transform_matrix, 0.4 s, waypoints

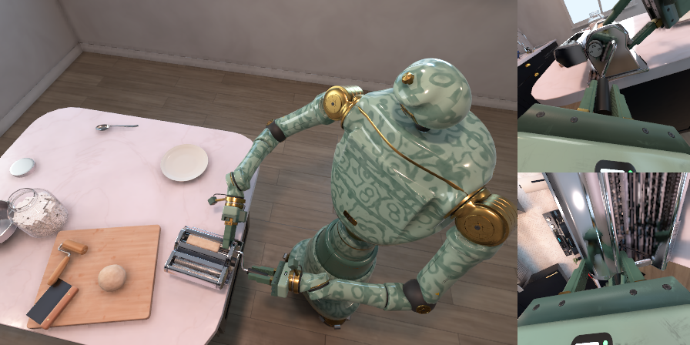R 528 -157 89, 60 65 -46, -36 -29 -89, 54. L 501 -45 40, 65 -73 -20, -71 -50 -49, 25. Camera 669 208 1017, -34 -48 -81, -83 55 2
right matrix: 0.715 -0.356 0.602 0.528 -0.697 -0.294 0.654 -0.157 -0.056 -0.887 -0.458 0.089; gripper: 0.054
left matrix: -0.262 -0.711 0.653 0.501 -0.460 -0.503 -0.732 -0.045 0.849 -0.492 -0.195 0.040; gripper: 0.025

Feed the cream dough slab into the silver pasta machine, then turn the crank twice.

right matrix: 0.713 -0.382 0.588 0.530 -0.699 -0.316 0.642 -0.159 -0.059 -0.869 -0.492 0.078; gripper: 0.030
left matrix: -0.338 -0.659 0.672 0.503 -0.537 -0.451 -0.713 -0.050 0.773 -0.601 -0.201 0.037; gripper: 0.000
